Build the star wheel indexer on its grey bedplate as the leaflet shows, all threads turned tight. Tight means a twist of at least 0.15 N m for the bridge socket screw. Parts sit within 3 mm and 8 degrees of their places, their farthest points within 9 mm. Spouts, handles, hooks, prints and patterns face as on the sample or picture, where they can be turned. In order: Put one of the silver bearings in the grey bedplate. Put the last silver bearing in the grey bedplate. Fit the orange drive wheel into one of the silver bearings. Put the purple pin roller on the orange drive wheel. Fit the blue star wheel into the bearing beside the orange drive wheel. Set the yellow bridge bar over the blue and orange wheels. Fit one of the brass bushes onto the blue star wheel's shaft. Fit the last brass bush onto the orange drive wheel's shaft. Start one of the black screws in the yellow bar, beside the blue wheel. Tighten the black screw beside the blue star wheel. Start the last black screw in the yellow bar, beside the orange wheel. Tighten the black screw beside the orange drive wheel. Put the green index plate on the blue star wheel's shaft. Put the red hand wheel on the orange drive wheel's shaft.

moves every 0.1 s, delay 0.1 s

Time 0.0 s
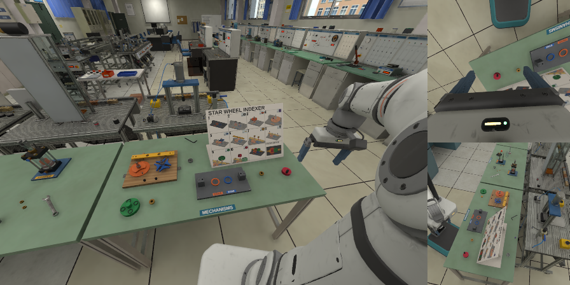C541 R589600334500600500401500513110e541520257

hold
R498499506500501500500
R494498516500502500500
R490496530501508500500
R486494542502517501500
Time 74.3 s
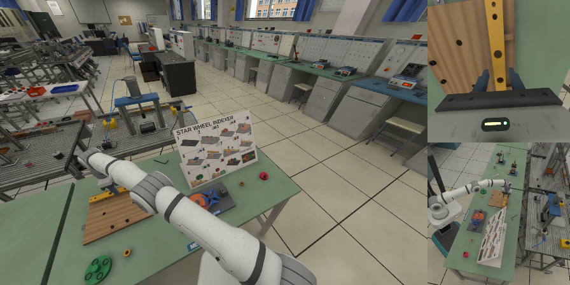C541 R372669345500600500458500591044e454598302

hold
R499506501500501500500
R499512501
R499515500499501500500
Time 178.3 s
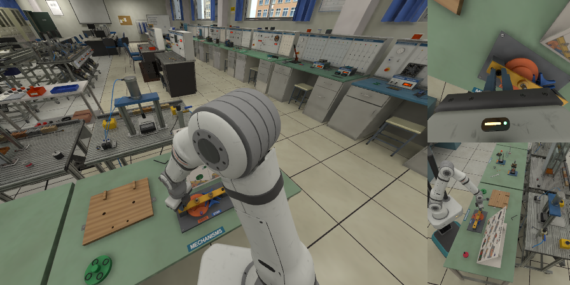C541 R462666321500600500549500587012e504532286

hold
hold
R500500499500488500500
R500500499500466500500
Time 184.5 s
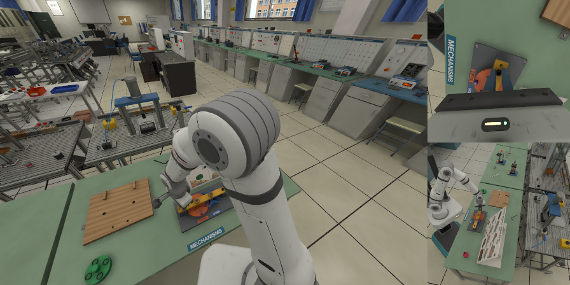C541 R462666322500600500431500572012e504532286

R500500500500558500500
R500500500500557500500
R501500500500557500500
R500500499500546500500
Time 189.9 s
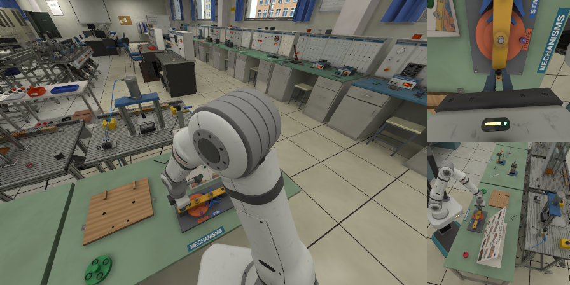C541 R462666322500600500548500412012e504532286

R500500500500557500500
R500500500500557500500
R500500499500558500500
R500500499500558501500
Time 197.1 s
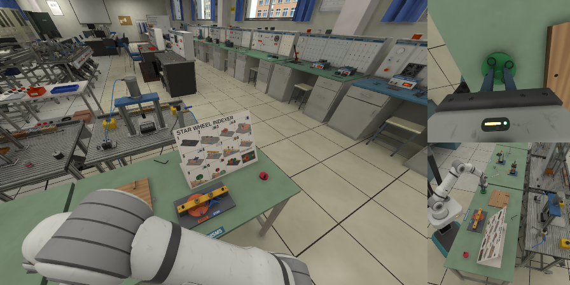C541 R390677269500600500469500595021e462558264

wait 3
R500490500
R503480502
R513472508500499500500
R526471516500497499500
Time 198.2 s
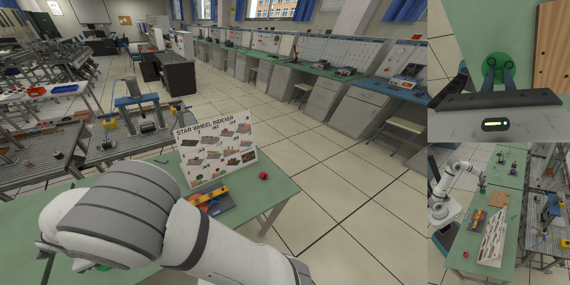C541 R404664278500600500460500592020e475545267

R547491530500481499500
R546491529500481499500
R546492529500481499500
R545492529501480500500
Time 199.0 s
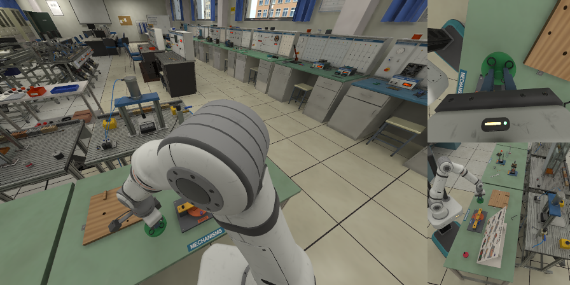C541 R441657303499600499419500559020e500531275

R546492529501480499500
R546492529501480500500
R546492530501480500500
R546492530500481499500
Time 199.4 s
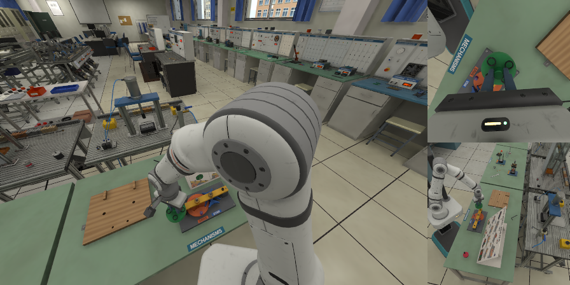C541 R460654315499600499406499534020e511527277

R547493530500483499500
R548494531500486499500
R547497531501490499500
R544501528501493499500
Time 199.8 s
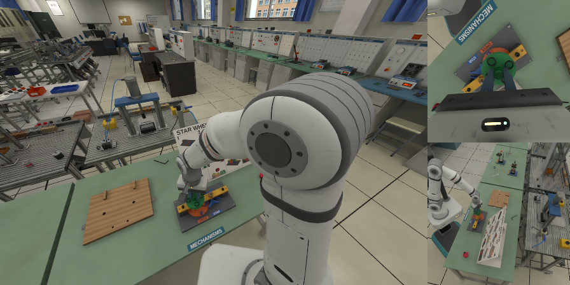C541 R479651327499600499401499511020e521525278

R532507521
R520510514
R508508507
hold
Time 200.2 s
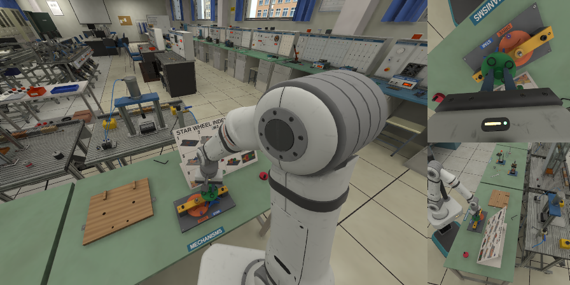C541 R492653336500600499400500504020e524525282

R500500500500500500500
hold
hold
R499500502
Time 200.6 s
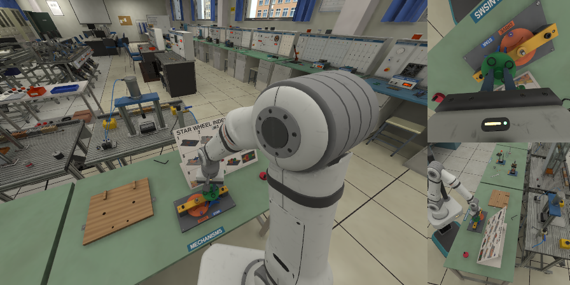C541 R493654337500600500400500504020e524526283

R499500503500500501500
R499501502
R500502500
R500506499
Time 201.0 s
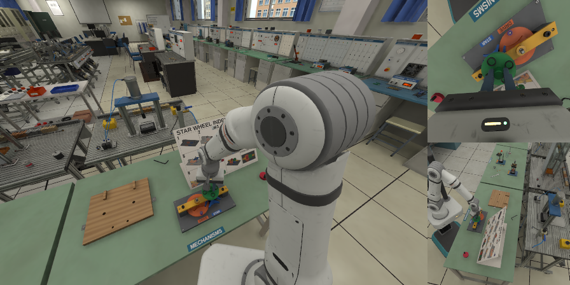C541 R493654337499600499400499505020e524526284

R500510500
R500512501
R500512500
R500513500
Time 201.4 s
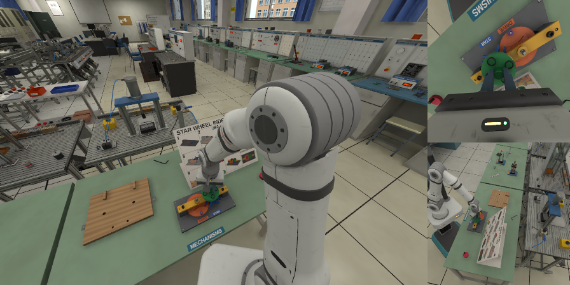C541 R493657337499600499400499504020e523527286

R500514500
R500514500
hold
hold
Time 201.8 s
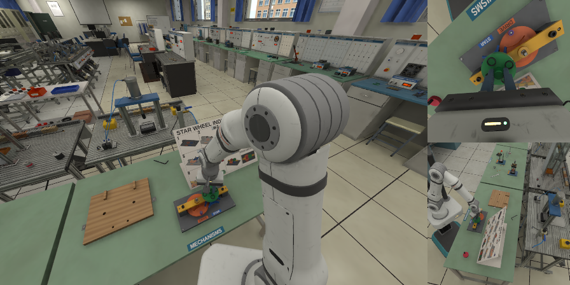C541 R492659338499600499400499505020e521528288

R500507500
R500502500500500500514
R500500500
hold
hold
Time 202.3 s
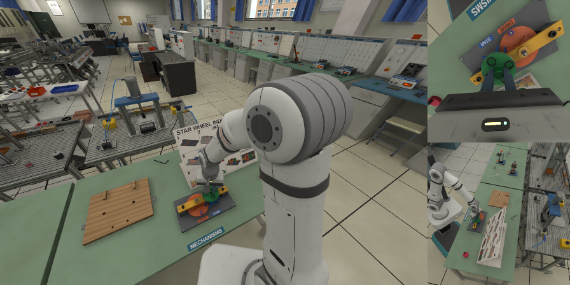C541 R493658337499600499400499505024e522527287

hold
hold
R500491500
R500481500500500500530
R501477500
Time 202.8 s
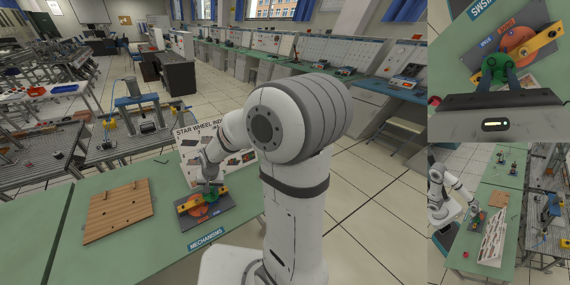C541 R493658337499600499400499505034e523527286

R505481502
R515489507500499500500
R527496513500497500500
R539502519500493500500
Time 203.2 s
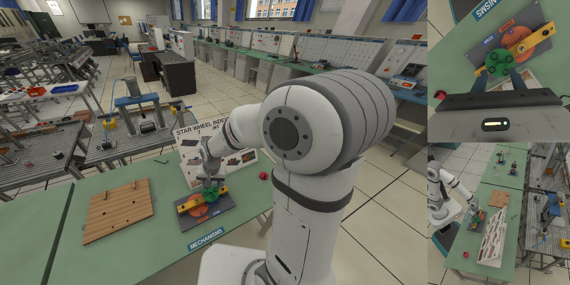C541 R495650339499600500400499504054e526525281

R545505522500489500500
R547506523500485499500
R546506522501482499500
R545506522501481499500
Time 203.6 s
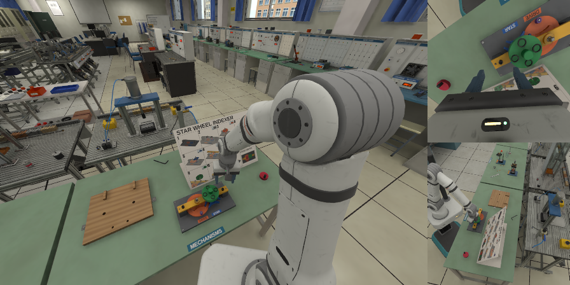C541 R512651347499600499401499490064e531526285

R545506521501480499500
R545505521500480499500
R544505521500481499500
R544506521500481499500
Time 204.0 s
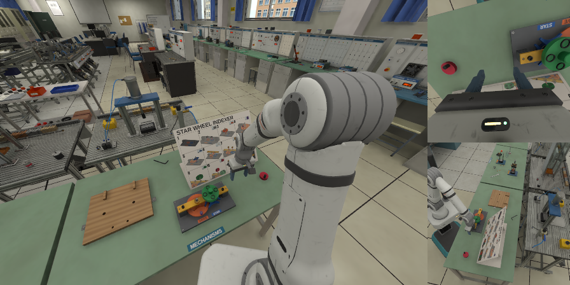C541 R530654356499600500407499463064e537528292

R544506521501481499500
R544505522501481499500
R544505522501481499500
R546507522500482499500
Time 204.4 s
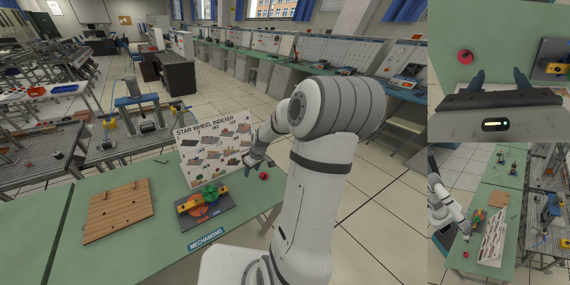C541 R548656365499600500420499440064e543531299

R546510522500484499500
R540518519500488500500
R531526515500492500500
R518528509501496499500
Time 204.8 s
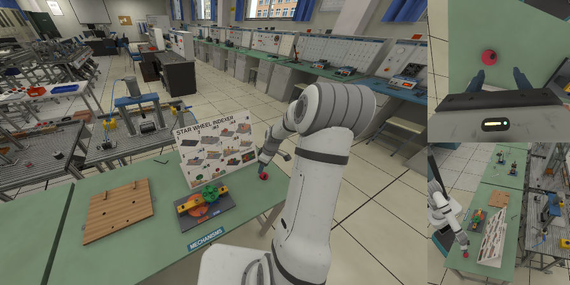C541 R565660374500600500435499424064e552537308

R508523504501498499500
R501512500
hold
R500500500
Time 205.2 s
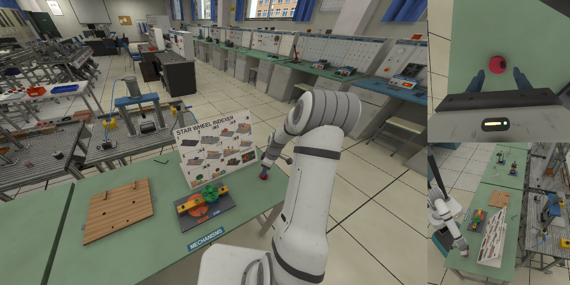C541 R570670376500600500439500421064e556542315

hold
hold
R500504501
R501508502
R501513502
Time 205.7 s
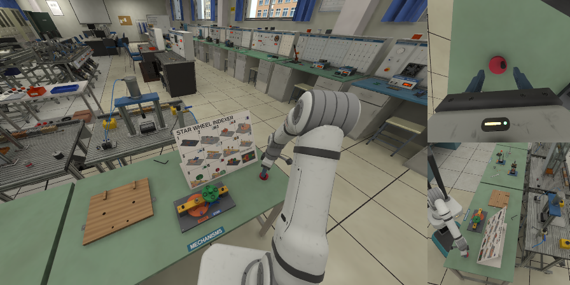C541 R570670376500600500439500421064e556542315

R501516501
R500518500
R500519499
R500515499
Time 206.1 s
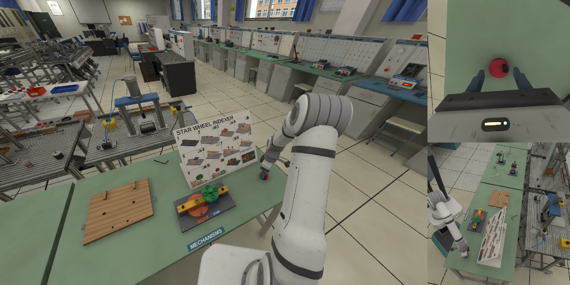C541 R571676377500600500439500421064e557546319

R500511500
R500505500
hold
hold
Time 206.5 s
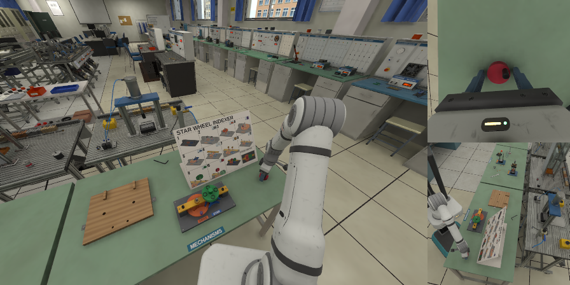C541 R571681377500600500439500421064e557548322

R500500500500500500460
R500500500500500500460
R500500500500500500460
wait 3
R500500500500500500460
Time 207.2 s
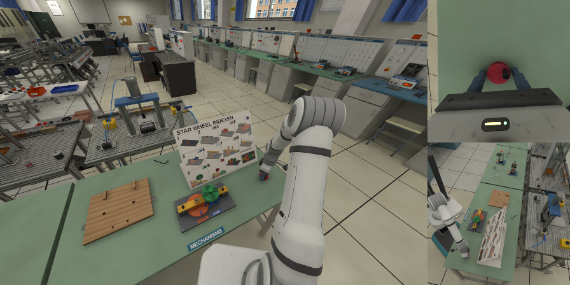C541 R571681377500600500439500421056e557548322

R500500500500500500460
R500500500500500500490
R500500500500500500490
R500500500500500500490
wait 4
R499492500
R498485499
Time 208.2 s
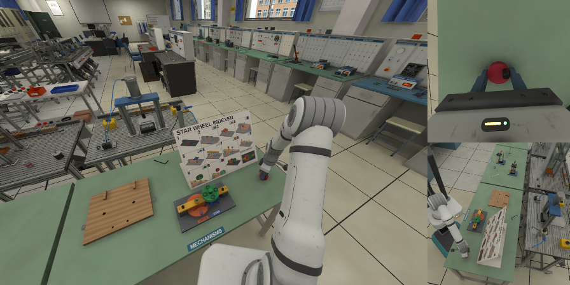C541 R571681377500600500439500421049e557548322

R489481494
R478482489500499500500
R465481484500497500500
R456480479499495500500
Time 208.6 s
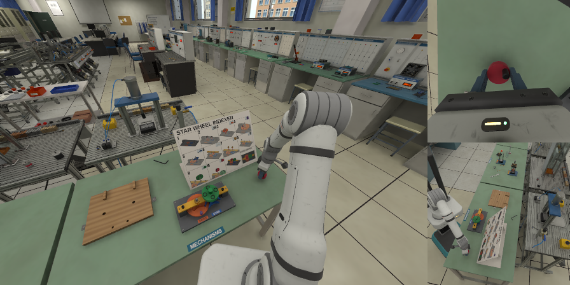C541 R565674374500600500439501421049e554543317

R451480475499493500500
R450481475500491501500
R450482475500489501500
R450482476500489501500
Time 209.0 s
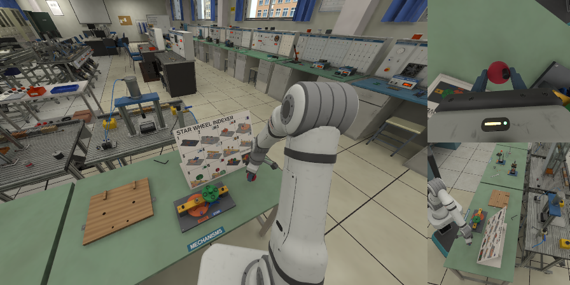C541 R545666364500600500448501415049e544535307

R449481476499489500500
R449481475499488500500
R450481475500488501500
R450481475500488501500
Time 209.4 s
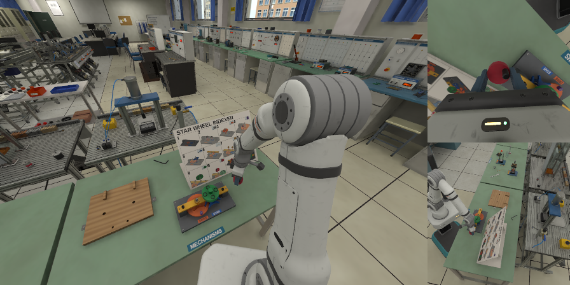C541 R525659354501600500463500407049e535529296

R450481476500488501500
R449482476500488500500
R449482476499488501500
R449483476499488501500
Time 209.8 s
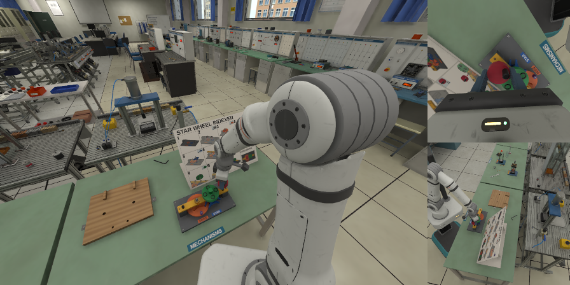C541 R505651343501600501479501402049e529525284

R448488476500490501500
R448495475500492500500
R454509479500494501500
R464522484499496501500
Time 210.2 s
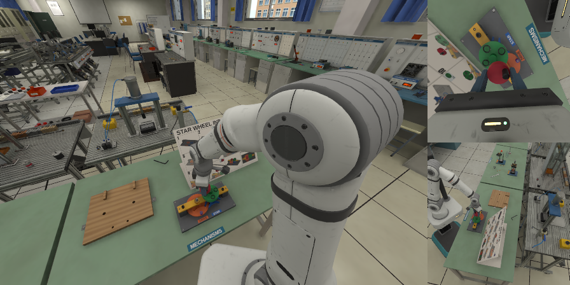C541 R485647333501600501492501400049e524524278

R478527491499498501500
R489524496
R497514499
hold
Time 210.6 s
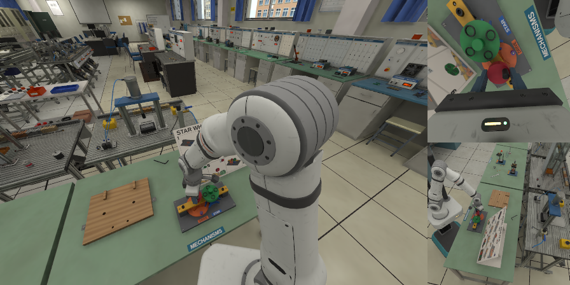C541 R477657329500600500494500400049e516527283

hold
hold
R501501499500499499500
R502503499
R501507499
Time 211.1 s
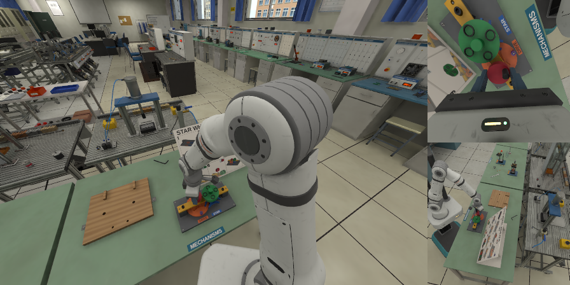C541 R477658329500600500495500400049e516528284

R501510500
R500513500
R500513500
R500514499
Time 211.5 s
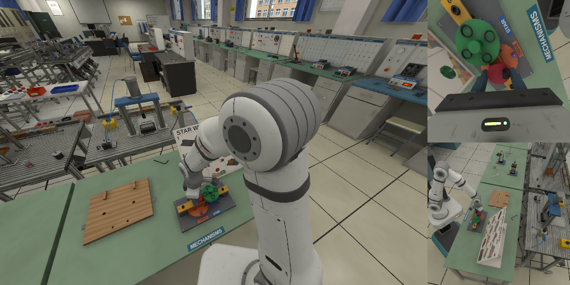C541 R477661329501600500495500400049e514529286

R500515499500499500500
R501514499
hold
R501514499500500500500
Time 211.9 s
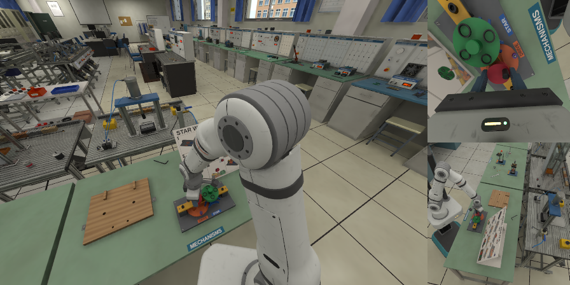C541 R477663330500600501496501400049e512530288

hold
hold
R500507499
R501502499499500499513
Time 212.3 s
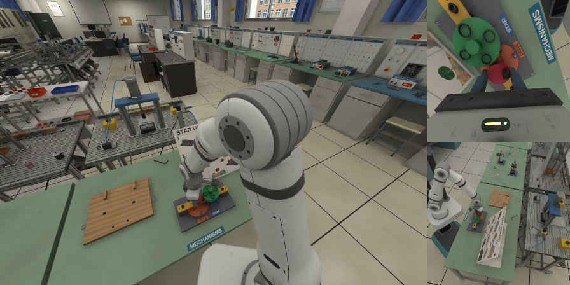C541 R477663330500600501496501400049e513530288

R501500499
R500500499500500500500
R500500500
hold
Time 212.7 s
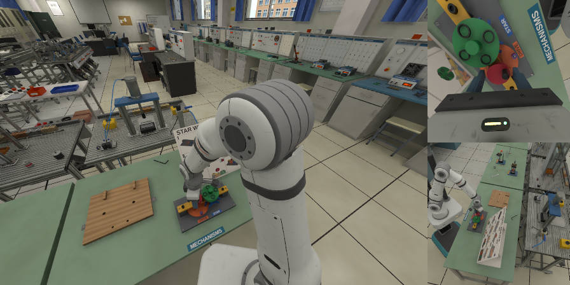C541 R477663329501600500496500400062e513529287

hold
R500489500
R500477500500500500540
R500461500500500500540
R500451500500500500540
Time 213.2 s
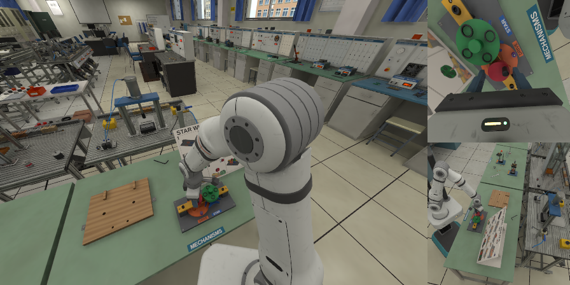C541 R477659329500600500496500400062e515528284

R500446500500500500540
R500448500
R500458500
R500471500
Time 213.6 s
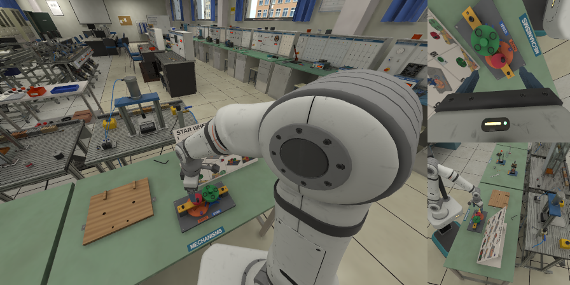C541 R477638329500600501496501400097e525523273

R500486500
hold
R500500500
hold
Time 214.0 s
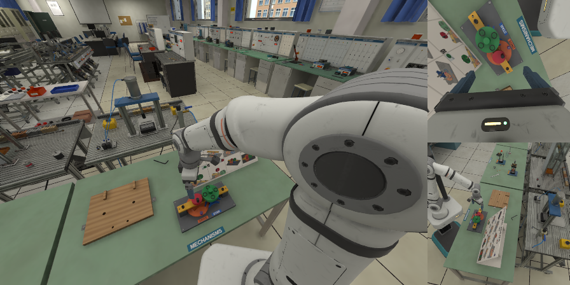C541 R477630329500600500496500400110e528522269

hold
hold
hold
hold
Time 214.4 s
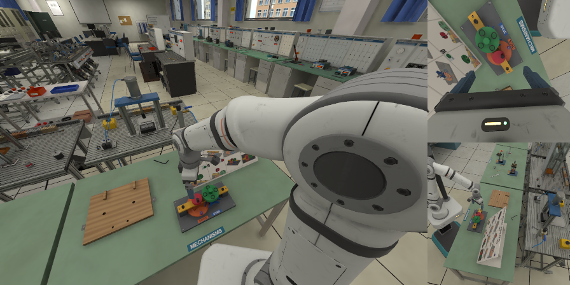C541 R477630329501600500496500400110e528522269

hold
hold
hold
hold
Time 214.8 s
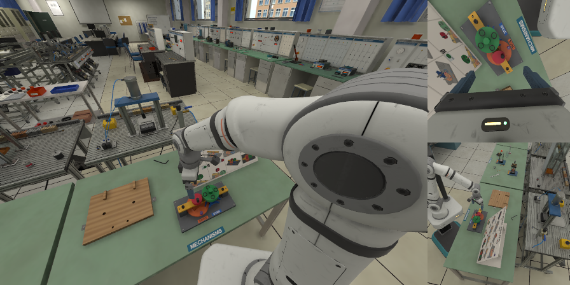C541 R477630329501600500496500400110e528522269

done
